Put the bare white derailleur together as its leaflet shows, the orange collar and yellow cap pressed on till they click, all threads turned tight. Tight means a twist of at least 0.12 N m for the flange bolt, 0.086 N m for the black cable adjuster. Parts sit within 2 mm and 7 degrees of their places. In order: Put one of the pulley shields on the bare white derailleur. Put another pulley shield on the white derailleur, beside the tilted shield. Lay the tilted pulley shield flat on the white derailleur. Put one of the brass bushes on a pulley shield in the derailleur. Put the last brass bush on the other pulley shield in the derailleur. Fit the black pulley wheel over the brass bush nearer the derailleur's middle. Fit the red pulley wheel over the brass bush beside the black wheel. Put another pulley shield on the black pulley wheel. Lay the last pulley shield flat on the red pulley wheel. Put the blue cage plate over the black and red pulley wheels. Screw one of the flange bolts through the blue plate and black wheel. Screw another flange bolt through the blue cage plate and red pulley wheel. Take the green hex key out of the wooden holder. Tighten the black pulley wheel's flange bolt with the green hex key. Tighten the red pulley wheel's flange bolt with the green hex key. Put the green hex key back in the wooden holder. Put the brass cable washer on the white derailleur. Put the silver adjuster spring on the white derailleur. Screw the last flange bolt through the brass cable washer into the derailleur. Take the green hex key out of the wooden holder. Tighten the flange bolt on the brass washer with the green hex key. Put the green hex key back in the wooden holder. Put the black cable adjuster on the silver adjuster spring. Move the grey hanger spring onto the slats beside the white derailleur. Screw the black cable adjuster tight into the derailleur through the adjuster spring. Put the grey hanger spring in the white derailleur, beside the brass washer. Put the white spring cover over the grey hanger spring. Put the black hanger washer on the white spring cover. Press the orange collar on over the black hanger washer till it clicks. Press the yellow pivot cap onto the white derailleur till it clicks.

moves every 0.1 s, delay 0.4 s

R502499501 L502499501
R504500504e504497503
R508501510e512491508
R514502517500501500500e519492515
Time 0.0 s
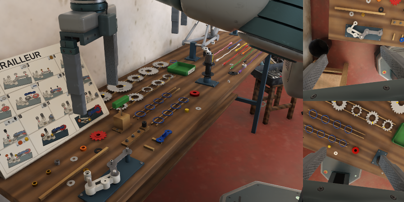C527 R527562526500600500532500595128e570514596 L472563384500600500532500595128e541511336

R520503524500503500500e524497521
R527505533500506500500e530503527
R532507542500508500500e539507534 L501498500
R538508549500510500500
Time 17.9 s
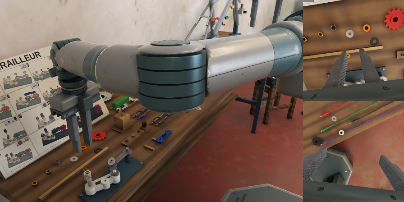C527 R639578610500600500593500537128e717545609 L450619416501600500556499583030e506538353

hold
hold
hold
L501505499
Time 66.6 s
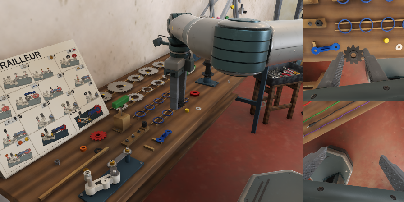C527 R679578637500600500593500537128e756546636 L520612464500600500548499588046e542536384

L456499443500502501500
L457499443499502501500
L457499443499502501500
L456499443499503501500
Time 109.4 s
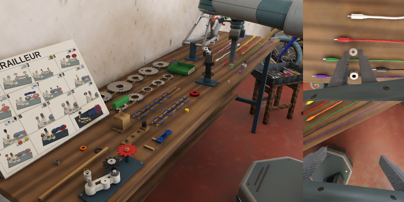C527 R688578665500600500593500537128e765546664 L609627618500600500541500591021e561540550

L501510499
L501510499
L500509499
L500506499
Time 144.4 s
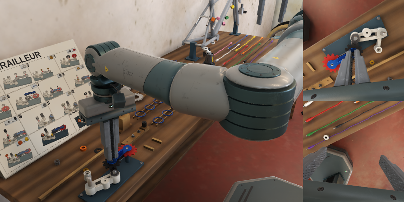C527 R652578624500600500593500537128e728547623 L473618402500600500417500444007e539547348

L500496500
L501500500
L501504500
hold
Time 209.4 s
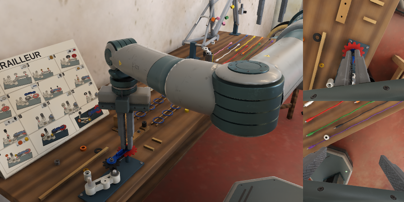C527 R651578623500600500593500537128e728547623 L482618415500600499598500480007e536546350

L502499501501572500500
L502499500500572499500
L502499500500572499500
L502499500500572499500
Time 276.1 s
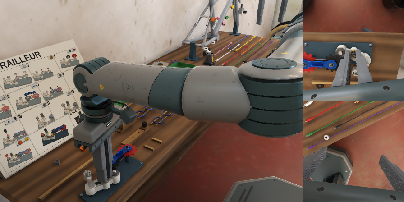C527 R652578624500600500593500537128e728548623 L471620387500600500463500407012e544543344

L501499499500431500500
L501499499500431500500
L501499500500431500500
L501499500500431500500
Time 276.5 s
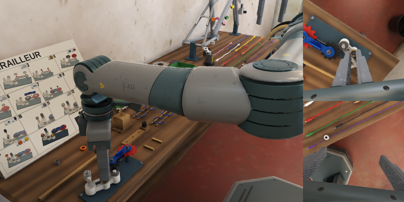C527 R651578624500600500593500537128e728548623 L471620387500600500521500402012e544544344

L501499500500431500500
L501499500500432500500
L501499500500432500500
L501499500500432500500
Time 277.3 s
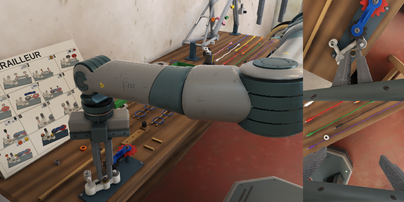C527 R652578624500600500593500537128e728548623 L471620387500600500598500521012e544543344

L501499499500432500500
L501499500500431500500
L501499500500431500500
L501499500500431500500
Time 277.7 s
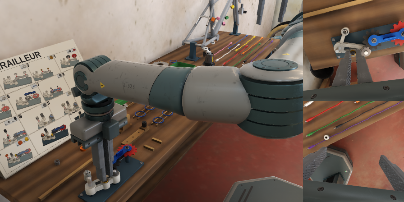C527 R652578624500600500593500537128e728548623 L471620387500600500554500584012e544543344

L500499500500432500500
L501499500500432501500
L501499500500431501500e499503499
L501499500500431501500
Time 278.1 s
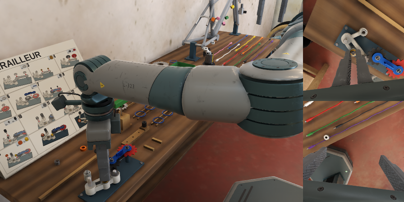C527 R652578624500600500593500537128e728548623 L471620387500600500470500595012e543543344

L501499500501431500500
L501499499501432500500
L501499499500432500500
L501499500500431500500
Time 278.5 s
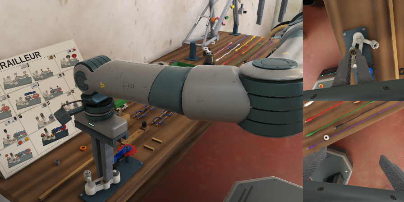C527 R651578624500600500593500537128e728548623 L471620387500600499417500555012e543543344

L501500500500435500500
L500503500500453501500
L500506500500474501500
hold
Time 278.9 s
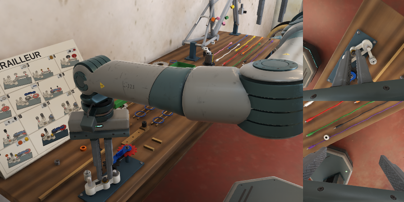C527 R652578624500600500593500537128e728548623 L471620387500600500404500471012e543543344

L501503500
hold
L501499499500500500488
L501499499
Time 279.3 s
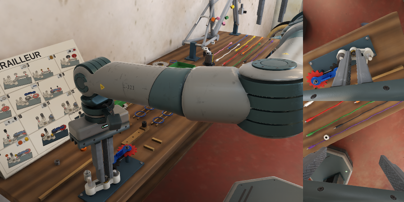C527 R652578624500600500593500537128e728548623 L471621387500600500424500435012e543543344

hold
hold
L502499500500504500500
L502499500500524500500
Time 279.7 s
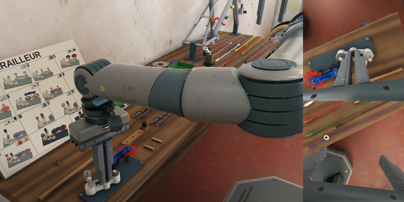C527 R651578623500600500593500537128e728548623 L471622387500600500424500434007e543543344

L502499500500546499500
L502499500500563499500
L502499500500571499500
L502499500500573500500
L502499500500574500500
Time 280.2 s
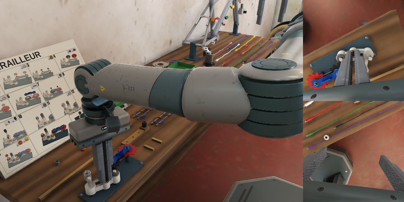C527 R651578623500600500593500537128e728548623 L471622387499600500413499452007e544543344

L502499500500574500500e498503500
L501499500500574499500
L501499500499574499500
L501499500499573500500
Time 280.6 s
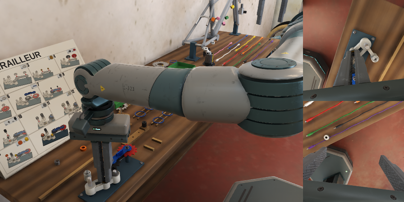C527 R651578623500600500593500537128e728548623 L471622387499600500405499530007e544543344

L501499500500573500500
L501499500500573500500
L501499500500574500500
L501499500500574500500
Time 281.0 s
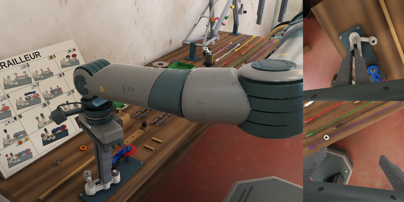C527 R651578623500600500593500537128e728548623 L471622387500600500450500586007e543543344

L501499500500574500500
L501499500500573500500
L501499500500573500500e499504499
L501499501500573500500
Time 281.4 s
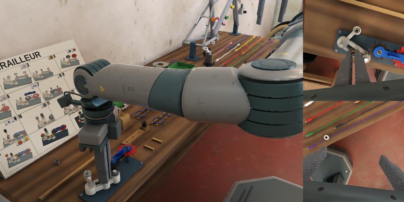C527 R651578623500600500593500537128e728548623 L471622387500600500530500595007e543543344

L501498501500574500500
L502498501500574500500
L502498501500574500500
L502498501500573500500
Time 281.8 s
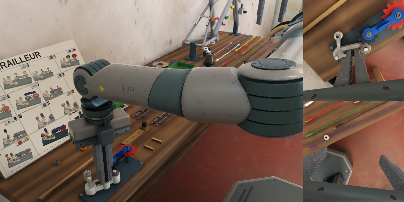C527 R651578624500600500593500537128e728548623 L471622387500600500591500542007e543543344

L502498501500573500500
L502498501500574500500
L502498501500574500500
L502498500500574499500
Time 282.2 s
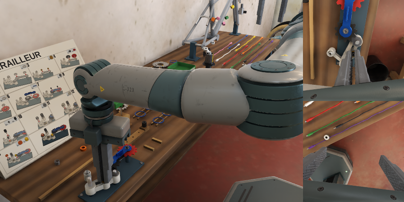C527 R651578623500600500593500537128e728548623 L471622387500600499587500451007e543544344

L502498500500573499500
L502498500500570499500
L502498500500550500500
L502498500500528500500
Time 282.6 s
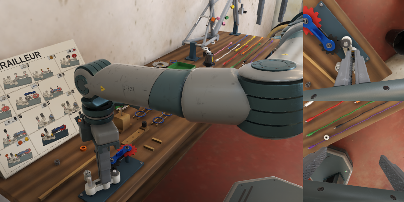C527 R651578623500600500593500537128e728548623 L471622387499600499532500405007e543543344

hold
hold
hold
hold
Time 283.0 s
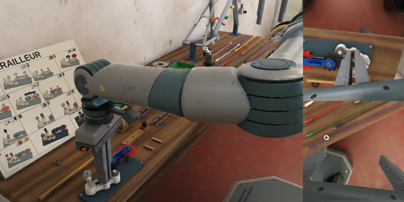C527 R651578623500600500593500537128e728548623 L471622387499600500462499407007e543543344

L502498500500499499510
L502498500500499499505
hold
hold
L500498500
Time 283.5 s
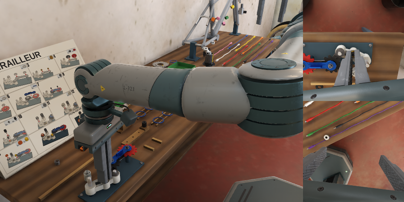C527 R651578623500600500593500537128e728548623 L471622387499600500457499410007e543543344

L501494500
L501492500501488501500
L501494500500466501500e500503498
L501496500500445500500
L500498500500432500500
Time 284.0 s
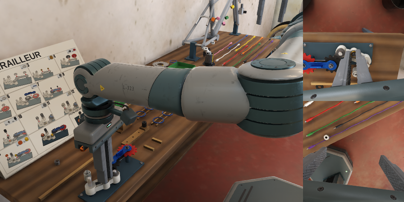C527 R652578624500600500593500537128e728548623 L471622387500600499458500409012e543543344

L500499499500428500500
L501500499500427500500
L501499500500427500500
L501499500500426500500
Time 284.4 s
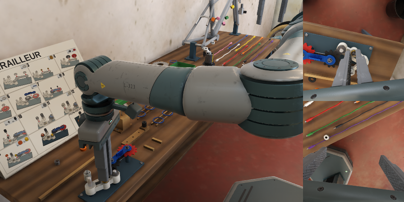C527 R652578624500600500593500537128e728548623 L471620387500600500496500400012e543544344

L501499500500426500500
L501499500500426500500
L501499500500427500500
L501499500500427500500
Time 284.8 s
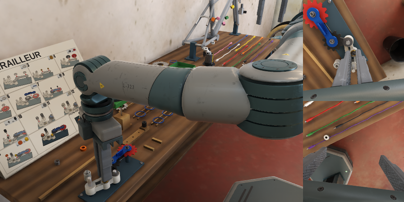C527 R652578624500600500593500537128e728548623 L471620387500600500563500422012e543543344

L501499499500427500500
L501499499500427500500
L501499500500426500500e500502499
L501499500500426500500
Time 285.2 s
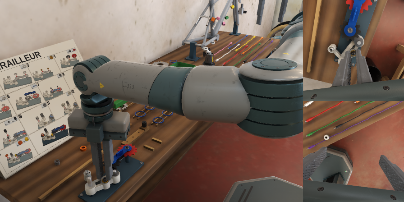C527 R652578624500600500593500537128e728548623 L471620387500600500600500506012e543543344

L501499500500426500500
L501499500500427500500
L501499500500427500500
L501499500500427500500
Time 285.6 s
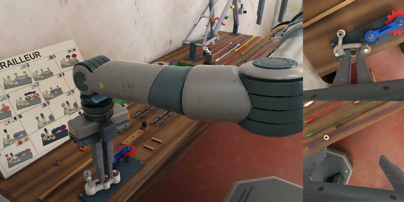C527 R652578624500600500593500537128e728548623 L471620387500600500571500571012e544543344

L501499499500427500500
L501499499500427500500
L501499500500426500500e500502499
L501499500500426500500
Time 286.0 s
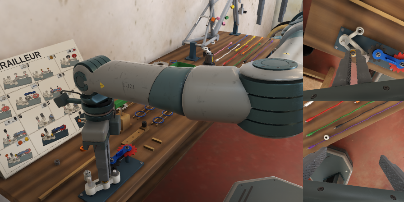C527 R652578624500600500593500537128e728548623 L471620387500600500484500599012e543543344

L501499500500426501500
L501499500500427500500
L501499500500427501500
L501499500500427500500
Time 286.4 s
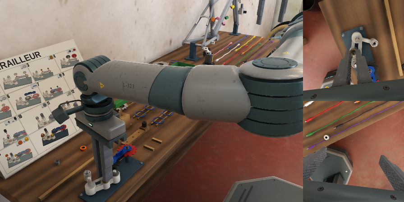C527 R652578624500600500593500537128e728548623 L471620387500600500422500563012e543543344

L501501500500439500500
L500505499500461500500
L500506500
L501505500
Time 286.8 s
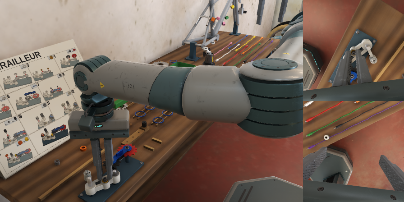C527 R652578624500600500593500537128e728548623 L471620387500600500403500474012e543543344

L501502500
hold
L501499499500500501488
hold
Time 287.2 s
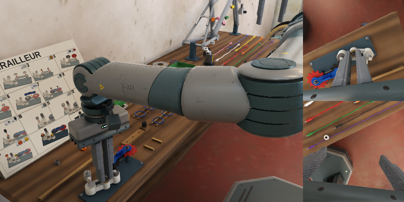C527 R652578624500600500593500537128e728548623 L471621387500600500423500436012e543543344

hold
hold
L502499500500513500500
L501499500500535499500
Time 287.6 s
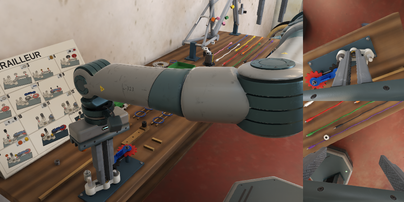C527 R651578624500600500593500537128e728548623 L471622387500600500424500435007e543543344

L501499500500556499500
L501499500500568499500e498504500
L501499500500572500500
L502499500500573500500
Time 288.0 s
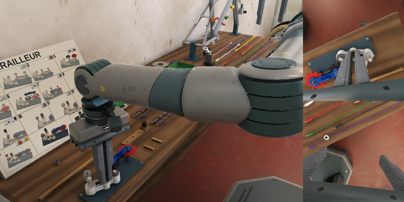C527 R651578623500600500593500537128e728548623 L471622387499600500422499437007e544543344

L502499500500573500500
L502499500500573500500
L502499500500574499500
L502499500500574499500
